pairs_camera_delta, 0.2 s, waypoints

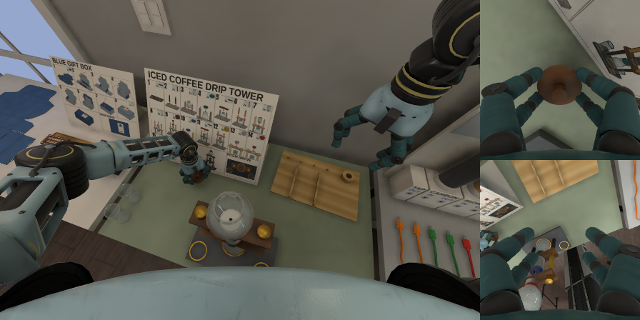R 239 -25 376, 0 53 85, 72 59 -36, 62, tips 19 -39 131, 19 39 131, -19 39 131, -19 -38 131. L -179 66 789, 0 52 85, 87 -42 26, 39, tips 19 26 131, 19 -28 131, -19 -30 131, -19 28 131. Base. Head 0 58. Camera 1496, 0 -53 -85

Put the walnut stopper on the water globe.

R: position x=+0 y=+0 z=+0 grip=-1 thumb thumb_x=+0 thumb_y=+0 thumb_z=+0 index index_x=+0 index_y=+0 index_z=+0 middle middle_x=+0 middle_y=+0 middle_z=+0 ring ring_x=+0 ring_y=+0 ring_z=+0 | L: position x=+15 y=-17 z=-72 rotation rx=-0.3 ry=+0.5 rz=+0.9 grip=-15 thumb thumb_x=+0 thumb_y=-12 thumb_z=-3 index index_x=+0 index_y=+19 index_z=-6 middle middle_x=+0 middle_y=+21 middle_z=-6 ring ring_x=+0 ring_y=-20 ring_z=-6 | base forward=+0 left=+0 turn_left=+0.0 | head pan=-0.1 tilt=-0.1
